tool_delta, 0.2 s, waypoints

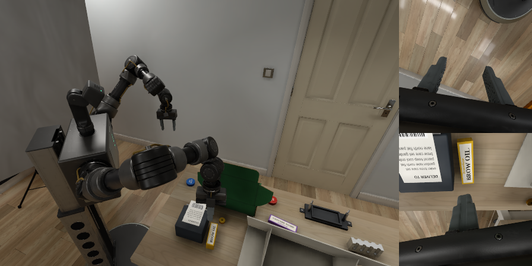R 34 721 503, -3 97 -25, 99 1 -10, 0. L -195 671 1077, 0 100 0, -99 0 12, 60. Base. Camera 871, -1 55 84, 100 1 0

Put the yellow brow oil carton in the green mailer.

R509509552502500511501 L499501500 B500500500
